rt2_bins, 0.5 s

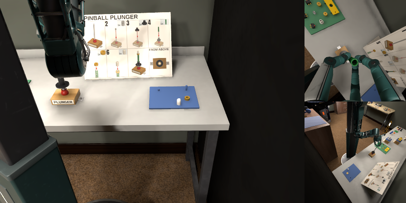R 263 284 263, 24 44 -86, 88 -47 1, 8, tips 0 -22 156, 6 3 154, -7 4 154. Base. Camera -256 -487 585, 67 46 -58, 55 -84 -2

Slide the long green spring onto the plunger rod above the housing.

0 122 131 127 128 128 128 254 128 128 128 128 128 128 128 128 128 128 128 128
